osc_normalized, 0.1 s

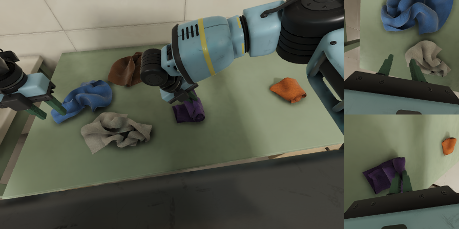R 498 -130 869, 7 -60 -80, 7 -79 60, 7. L 457 306 933, 0 0 -100, 11 -99 0, 45. Base. Head -8 58. Camera 188 -10 1279, 52 -7 -85, -14 -99 0

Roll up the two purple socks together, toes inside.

[-0.010, 0.032, -0.030, -0.049, -0.011, 0.020, 0.87, 0.000, 0.000, 0.000, 0.000, 0.000, 0.000, 0.19, 0.000, 0.000, 0.000, 0.000, 0.000]
